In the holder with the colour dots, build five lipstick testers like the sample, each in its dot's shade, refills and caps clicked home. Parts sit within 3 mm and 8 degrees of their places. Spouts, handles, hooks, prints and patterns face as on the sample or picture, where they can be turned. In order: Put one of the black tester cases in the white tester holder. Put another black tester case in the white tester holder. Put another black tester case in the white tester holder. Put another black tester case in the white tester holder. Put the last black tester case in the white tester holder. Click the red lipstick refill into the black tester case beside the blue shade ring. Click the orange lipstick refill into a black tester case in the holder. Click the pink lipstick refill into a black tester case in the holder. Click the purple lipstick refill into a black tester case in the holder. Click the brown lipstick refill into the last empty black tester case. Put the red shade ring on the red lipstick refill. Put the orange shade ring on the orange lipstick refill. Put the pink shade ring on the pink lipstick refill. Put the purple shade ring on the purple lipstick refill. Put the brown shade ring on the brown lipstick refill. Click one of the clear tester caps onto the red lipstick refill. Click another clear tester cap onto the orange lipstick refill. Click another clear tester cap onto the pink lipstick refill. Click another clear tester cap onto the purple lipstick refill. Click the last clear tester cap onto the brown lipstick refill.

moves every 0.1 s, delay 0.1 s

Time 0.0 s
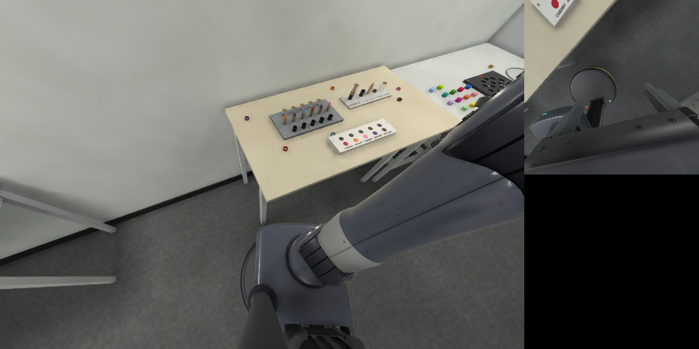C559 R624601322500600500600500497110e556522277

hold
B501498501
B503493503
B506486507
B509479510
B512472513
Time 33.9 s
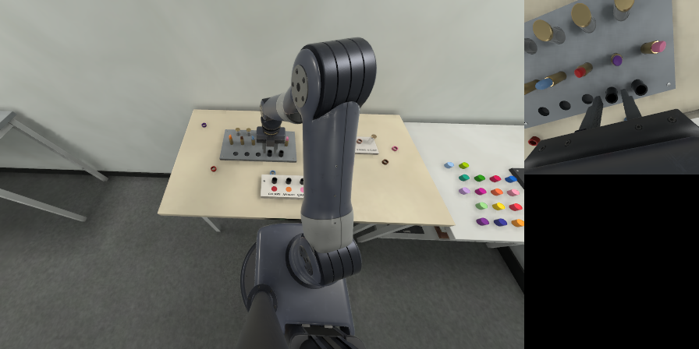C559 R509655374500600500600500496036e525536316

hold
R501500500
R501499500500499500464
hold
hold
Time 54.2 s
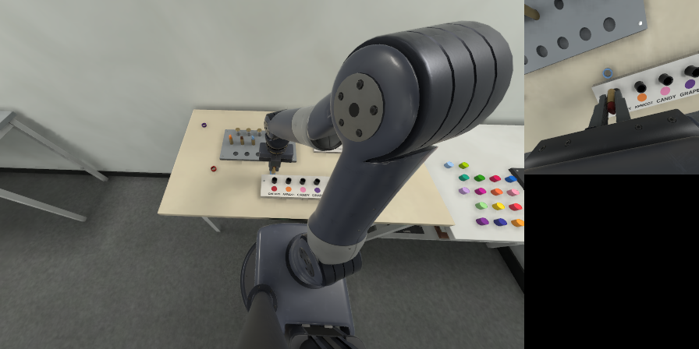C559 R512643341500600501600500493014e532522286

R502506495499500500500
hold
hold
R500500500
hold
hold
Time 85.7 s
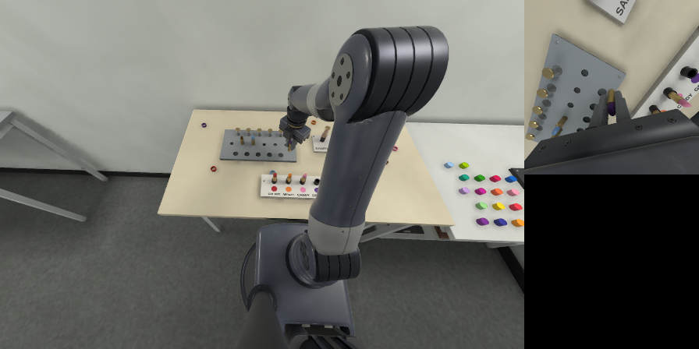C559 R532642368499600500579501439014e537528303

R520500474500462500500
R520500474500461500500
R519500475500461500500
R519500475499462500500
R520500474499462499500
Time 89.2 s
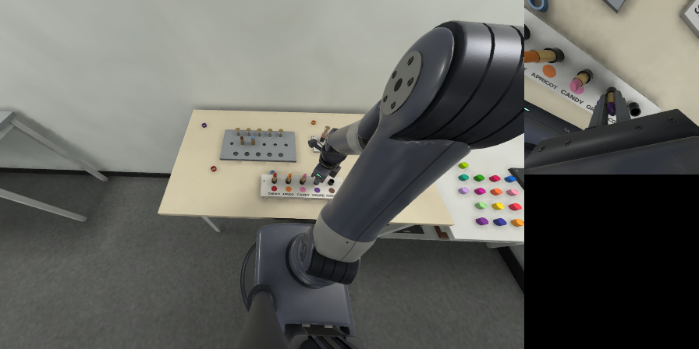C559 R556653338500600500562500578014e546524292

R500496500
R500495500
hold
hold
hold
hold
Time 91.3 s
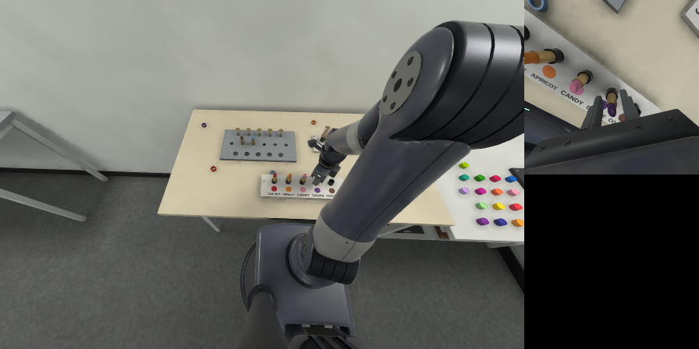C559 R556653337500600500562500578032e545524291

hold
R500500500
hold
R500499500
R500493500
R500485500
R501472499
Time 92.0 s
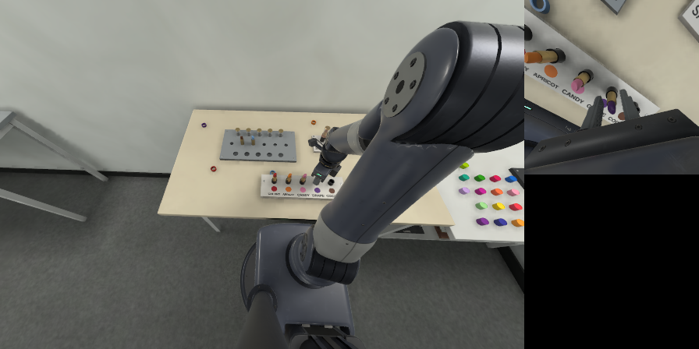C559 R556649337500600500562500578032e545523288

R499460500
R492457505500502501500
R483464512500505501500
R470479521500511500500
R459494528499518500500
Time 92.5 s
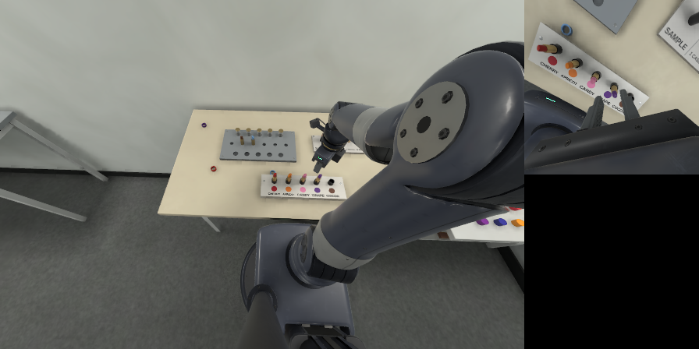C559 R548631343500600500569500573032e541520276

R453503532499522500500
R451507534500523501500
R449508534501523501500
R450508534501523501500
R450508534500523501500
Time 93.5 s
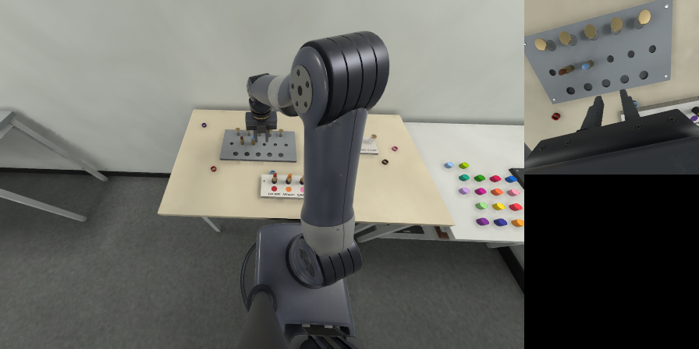C559 R494637379500600499600500496032e521534312

R456508530500520501500
R462509525500517501500
R476510516501510501500
R488510508
R496505503
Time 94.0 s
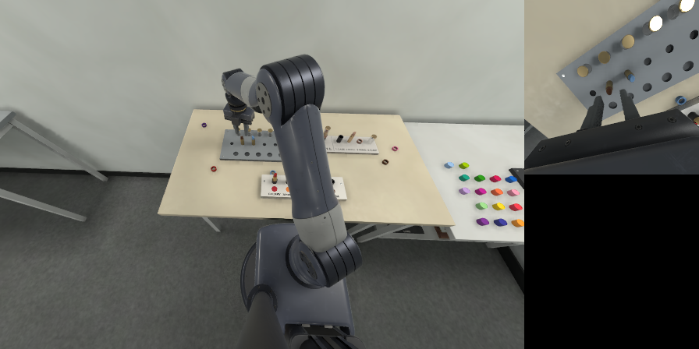C559 R477643390500600500596500471032e511546322

hold
hold
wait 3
R502499498
hold
hold
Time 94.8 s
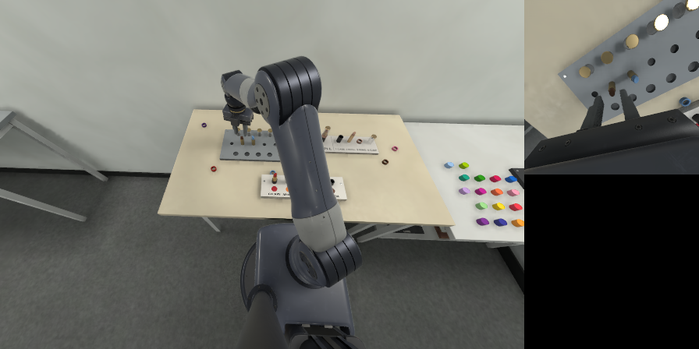C559 R477643390500600500596500472032e511546322

hold
R501506499
R501514499
R501523500
R501528499
R501524499
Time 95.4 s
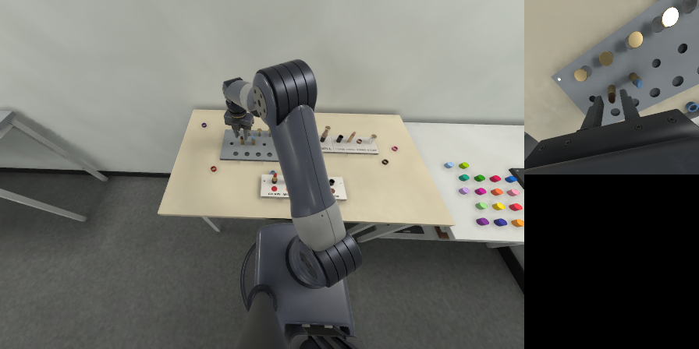C559 R477651391500600500596500472032e510548324

R501514499
R501506499
hold
R501499499
R501499499500500500468
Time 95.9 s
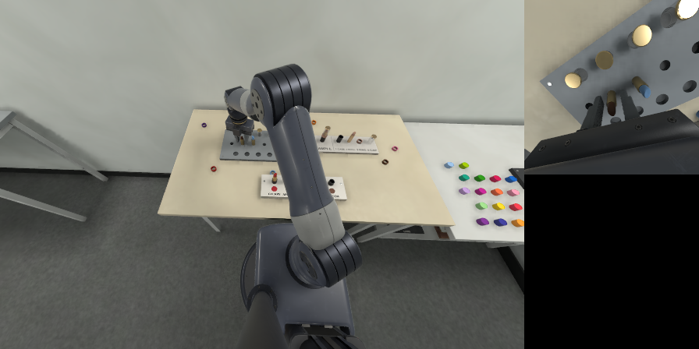C559 R477657390500600500596500472032e509551327

hold
hold
hold
hold
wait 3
R501492499
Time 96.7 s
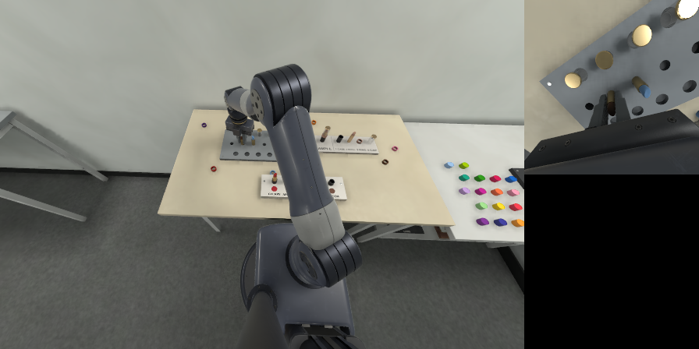C559 R477657390500600500596500472014e509551327

R501483499
R502469499
R504459498500499500500
R514458492500496500500
R527466484500491500500
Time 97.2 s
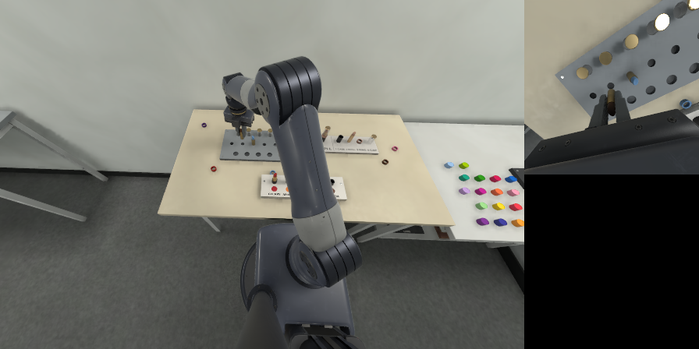C559 R478642390500600500596500473014e511546323

R541480476500485500500
R550492471499479500500
R554498469499477499500
R554499468500477499500
R555499468500477500500
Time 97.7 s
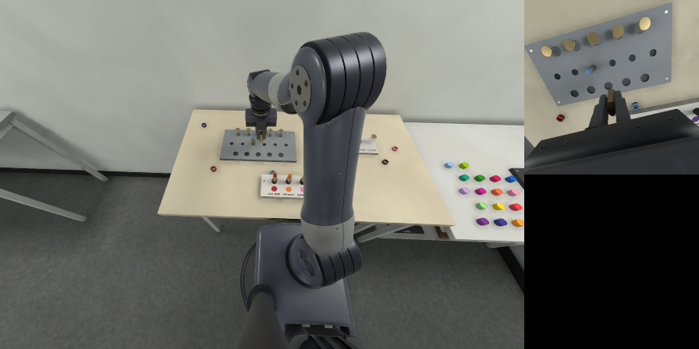C559 R505635374500600500599501511014e527530306

R555499468500477500500
R554499468500476499500
R554499469500476499500
R554499469500477499500
R554499469500477499500
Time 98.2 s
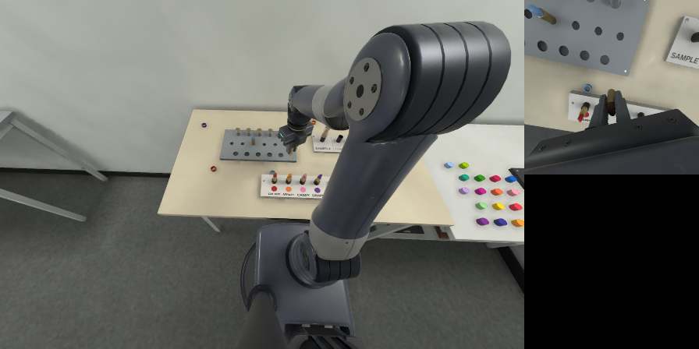C559 R534635357499600500585501553014e538523291

R553499470499477499500
R553499470499477499500
R553501470500477499500
R551504471500478499500
R541514477500484499500
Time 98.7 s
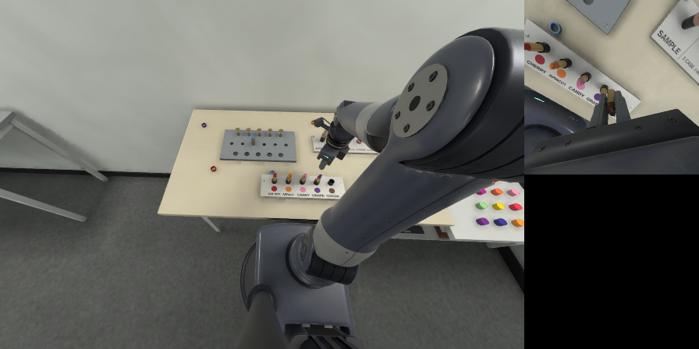C559 R563636341499600500555500584014e544521280

R529524484500490499500
R516524492
R506517498
R501509500500500500500
hold
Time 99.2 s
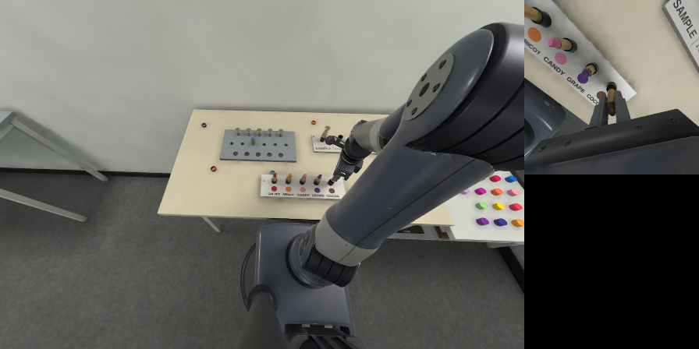C559 R571645336500600500547500588014e548522286

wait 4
R499500500
hold
R500500500
hold
R500500500
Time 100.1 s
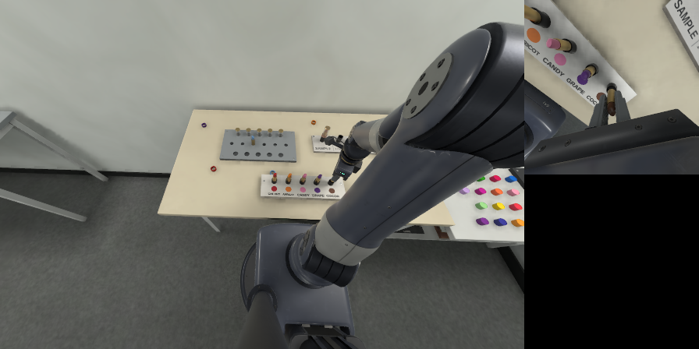C559 R571646337500600500547500588014e549522286

R500501500
R500504500
R500507500
R500510500
R500511499
R501511499
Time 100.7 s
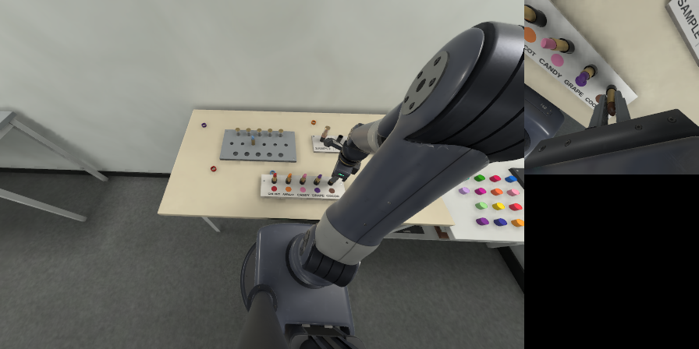C559 R571650337499600500547500588014e550524290

R501510500
R500510500
R500510500
R500511500
hold
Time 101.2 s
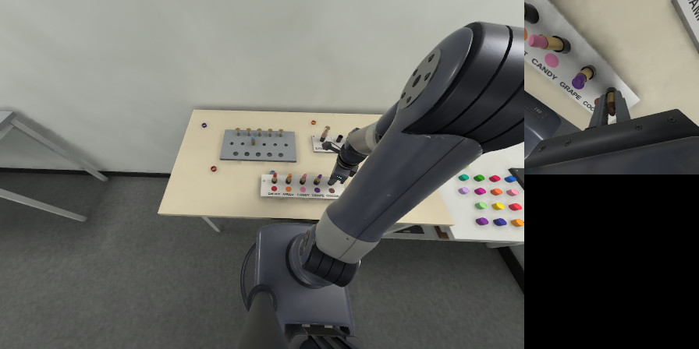C559 R571653337500600500547500588014e552525293

hold
R500503500
R500496500
R500495500
R500496499
hold
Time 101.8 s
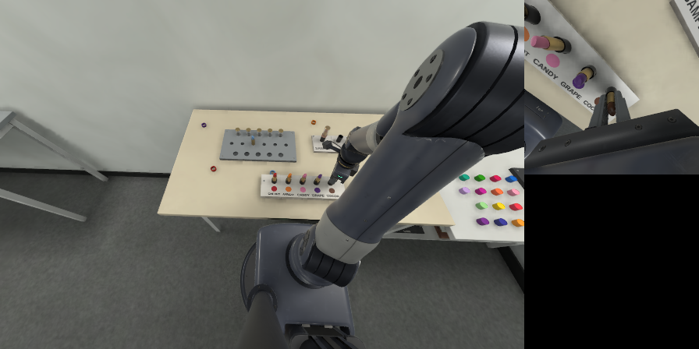C559 R571651337500600500547500588014e551524291

hold
hold
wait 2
R500502500
R500505500
hold
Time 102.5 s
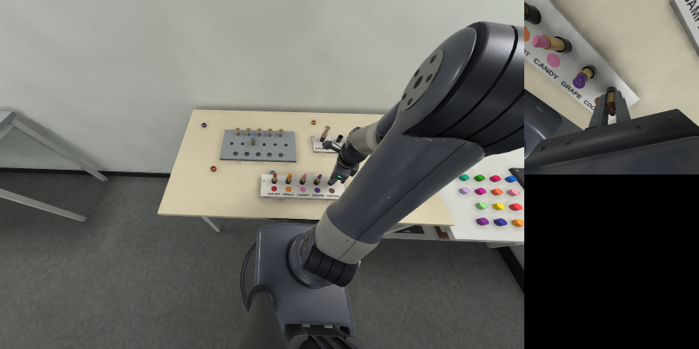C559 R571652337500600500547500588014e551524291

R500501500500500500518
hold
hold
hold
hold
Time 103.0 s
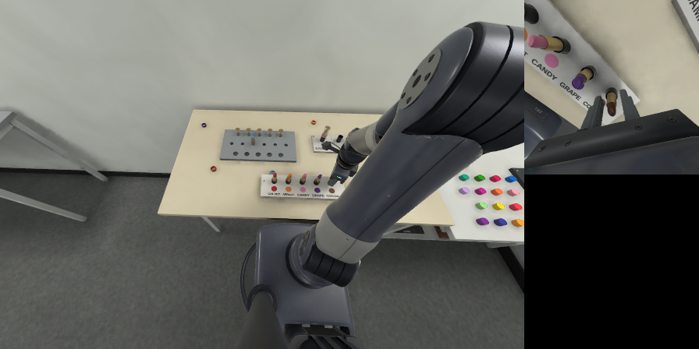C559 R571652337500600500547500588032e551524292

hold
R501493499
R500484499
R500470500
R498459501
R488459502500502500500
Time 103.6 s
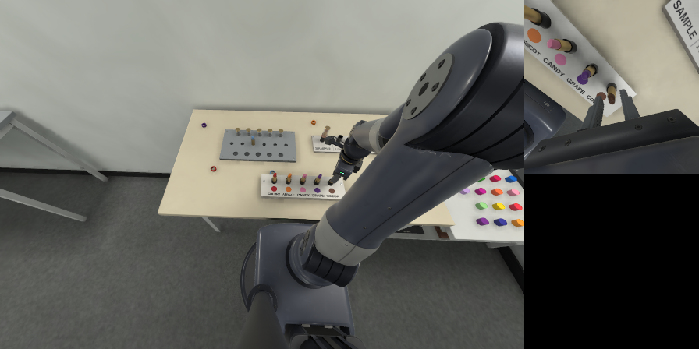C559 R570640337500600500547500588032e547521282

R475467504499505500506
R459481506499509500500
R448496509500513501500
R441503510500516501500
R439505510500516501500
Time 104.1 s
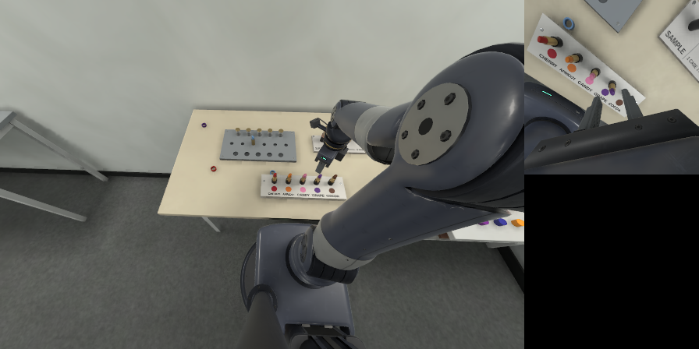C559 R547632341500600499564500577038e540520275

R440505510501516501500
R441505510500516501500
R439505510500517501500
R439506510500516501500
R440506510500516501500
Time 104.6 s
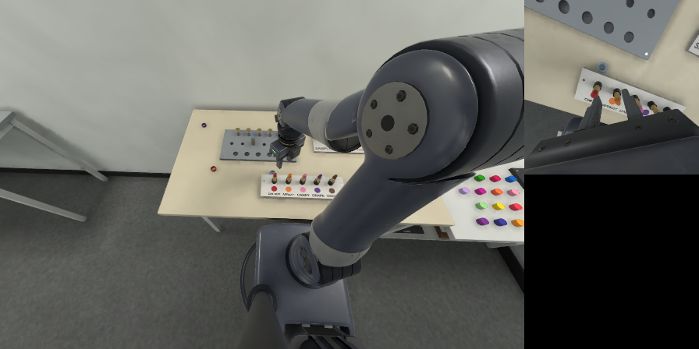C559 R514634346500600500584500555038e534522284

R440505510500516501500
R439505510500517501500
R440506510500516501500
R440506510500516501500
R439506510500516501500
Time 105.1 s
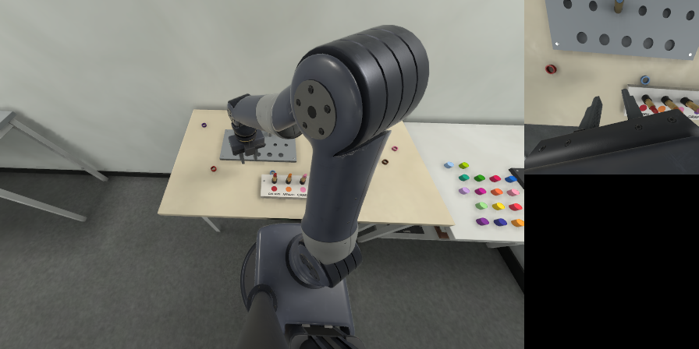C559 R481637351501600499596500527038e519527295

R439505510501516501500
R440506510501516501500
R445512509500515501500
R454520508500513501500
R470530506500508501500
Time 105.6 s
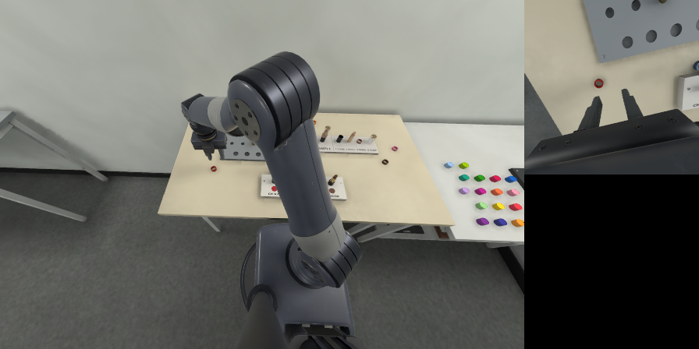C559 R452641356501600499600499501038e504536303

R485535503
R496529501
R500519500
R501510500
hold
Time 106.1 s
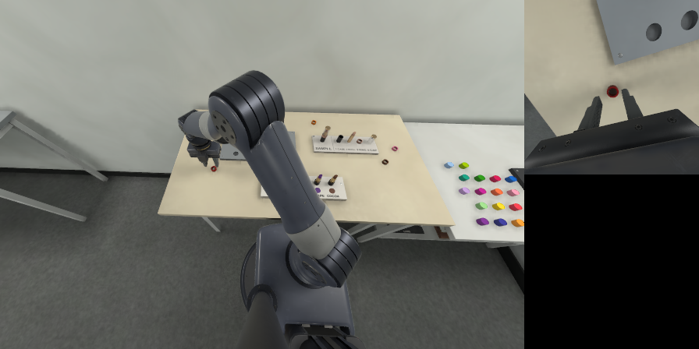C559 R446656357500600499600500496038e494545309

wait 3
R501499499
R502499499
hold
R501499499
R501499499
hold
hold
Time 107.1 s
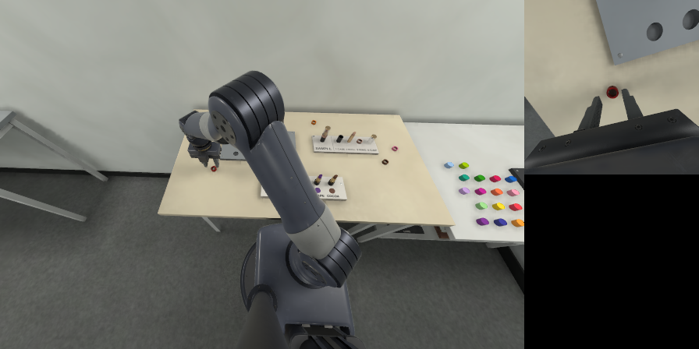C559 R446656357500600499600500496038e494545310

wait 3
R501506499
R502514498
R502516498
R501513499
R501507500
R501502500
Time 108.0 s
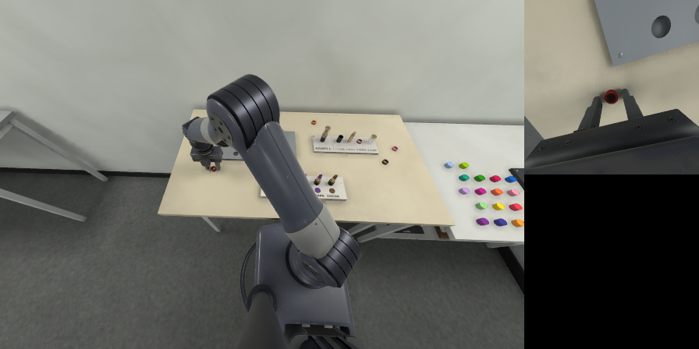C559 R447663356500600499600500496038e492548312

hold
R501499499500500500462
hold
hold
hold
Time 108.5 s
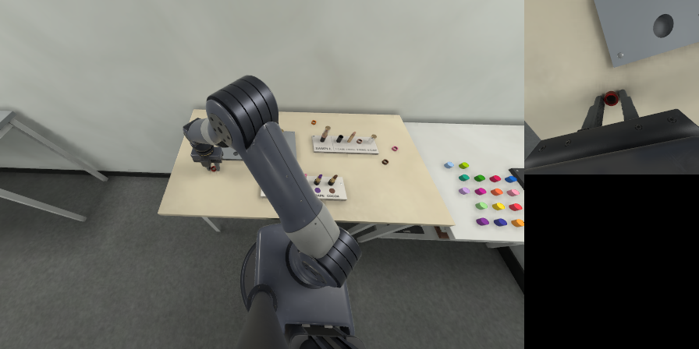C559 R447663356500600499600500496024e492548312

hold
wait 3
R506497498
R513494496
R525489493
R535484491
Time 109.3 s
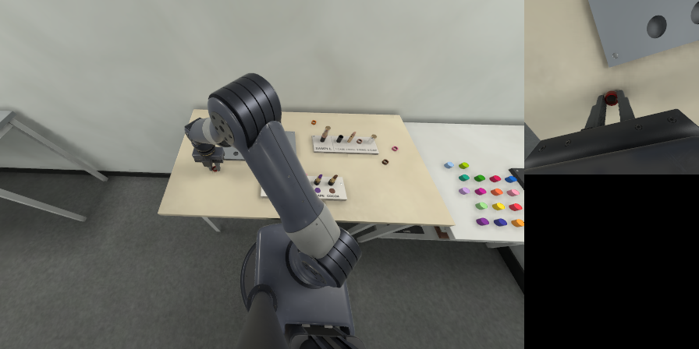C559 R451661355500600499600500496023e496544310

R544480488
R550478486
R552477485
R552477485
R553477485
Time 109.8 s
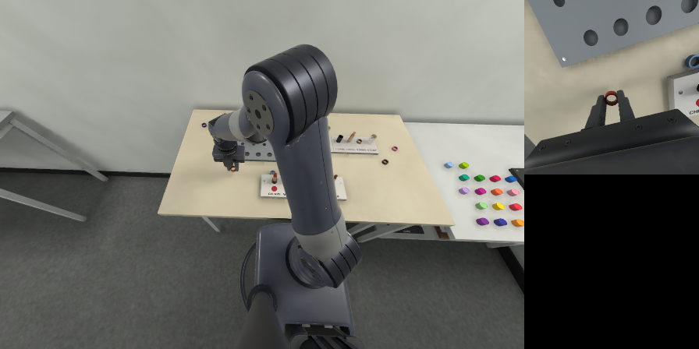C559 R476650349499600500600501496023e515530299

R553477486
R553477486
R551478486
R547483487
R539491490
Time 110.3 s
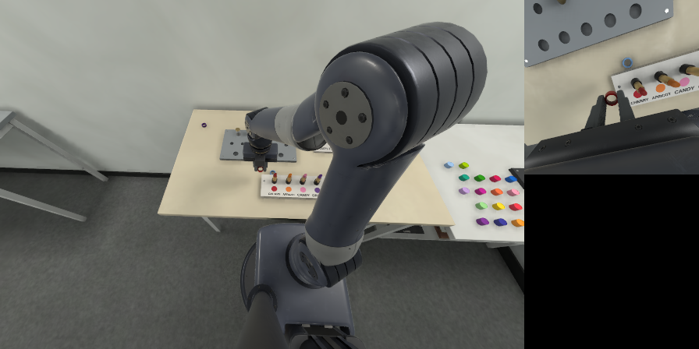C559 R504638341499600500600501496023e532522283

R525501494
R512507497
R504506499
hold
hold
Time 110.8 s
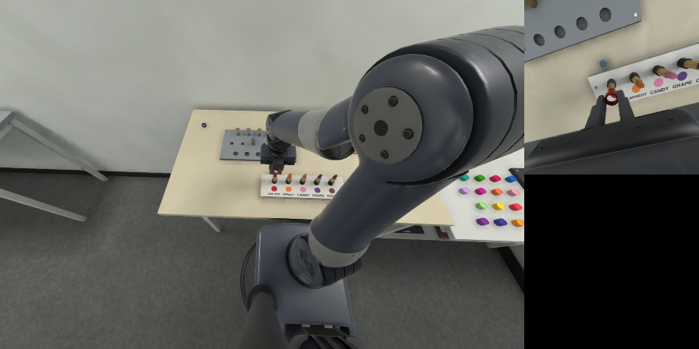C559 R513639339500600499600500496023e534521282

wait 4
R500500500
hold
hold
hold
R501505500
R501511500
R501515499
R501517499
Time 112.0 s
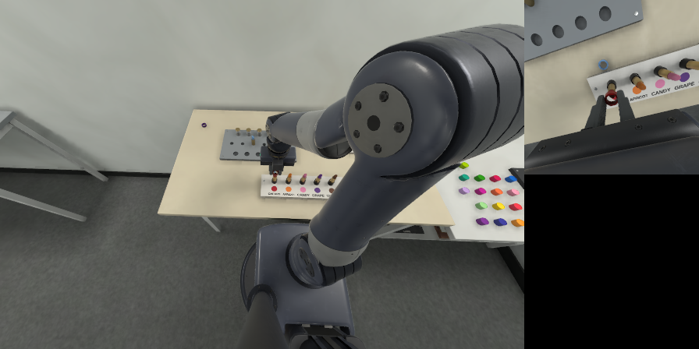C559 R513642339500600499600500496023e532522285

R501517500
R501517500
R500516500
R500513499
R501507499
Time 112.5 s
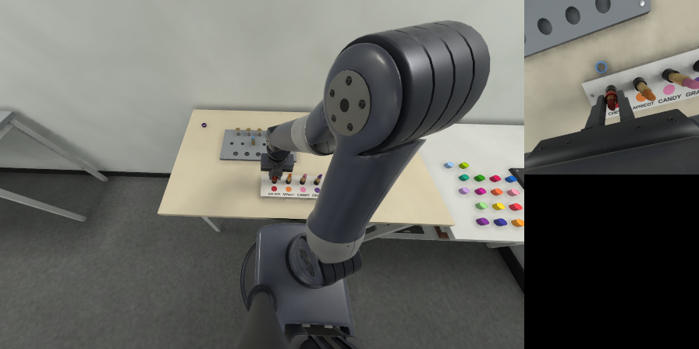C559 R513651339500600499600500496023e530524292

hold
hold
hold
R500500500500500500515
hold
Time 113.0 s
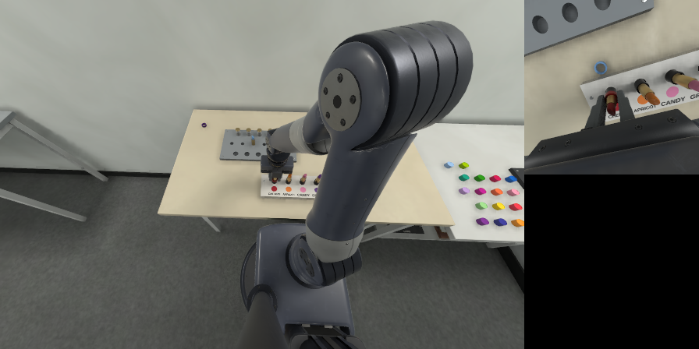C559 R513653339500600500600500496029e529525293

hold
hold
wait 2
R501493500
R501484500
R501471500501500500500
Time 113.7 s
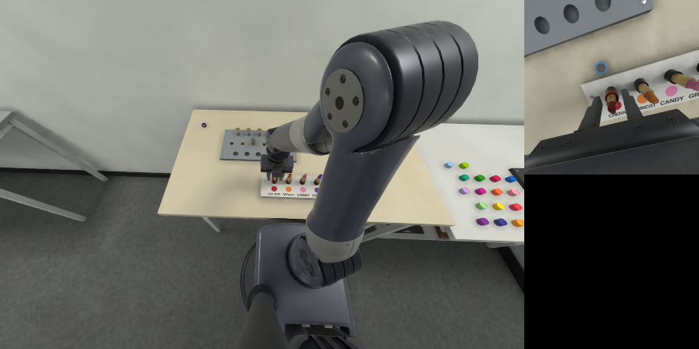C559 R513650339500600500600500496038e530524290

R501461501
R505459507501500500500
R510466516501500500500
R518482528501500500500
R525498539501500500500
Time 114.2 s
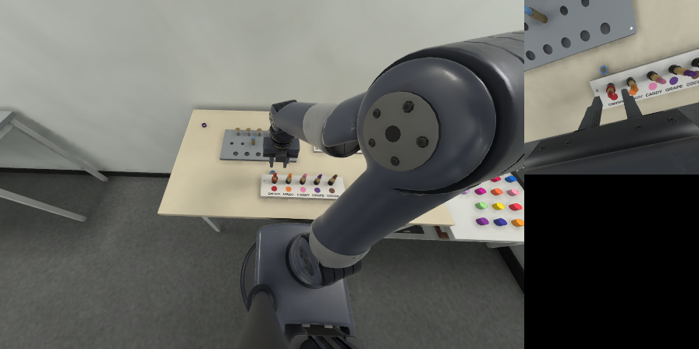C559 R517632346500600502600501496038e535521281

R529509547501500500500
R530513549502500500500
R531514550
R532514551502500499500
R531514550502500499500
